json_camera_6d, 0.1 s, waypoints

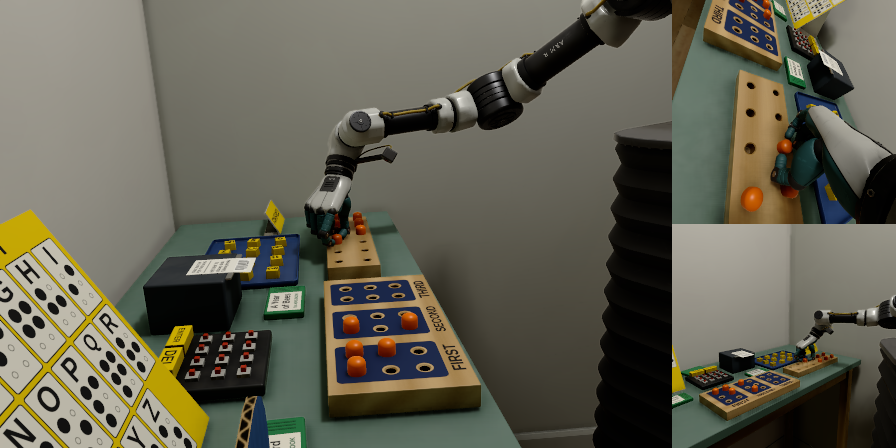R 0 41 1100, 6 96 28, -46 27 -84, 15, tips 17 26 106, 17 68 108, 6 44 74, -10 41 66, -21 39 60. Base. Camera 365, -6 -96 -27
{"arm": {"position": [0.000, 0.041, 1.100], "rotation": [0.884, 0.080, -0.462, -0.465, 0.270, -0.843], "gripper": 0.015, "thumb": [0.017, 0.026, 0.106], "index": [0.017, 0.068, 0.108], "middle": [0.006, 0.044, 0.074], "ring": [-0.010, 0.041, 0.066], "little": [-0.021, 0.039, 0.060]}, "base": [0.000, 0.000, 0.000]}

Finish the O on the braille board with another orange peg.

{"arm": {"position": [0.000, 0.041, 1.100], "rotation": [0.886, 0.081, -0.456, -0.460, 0.265, -0.847], "gripper": 0.008, "thumb": [0.018, 0.030, 0.106], "index": [0.018, 0.063, 0.108], "middle": [0.006, 0.044, 0.074], "ring": [-0.010, 0.040, 0.065], "little": [-0.021, 0.039, 0.060]}, "base": [0.000, 0.000, 0.000]}
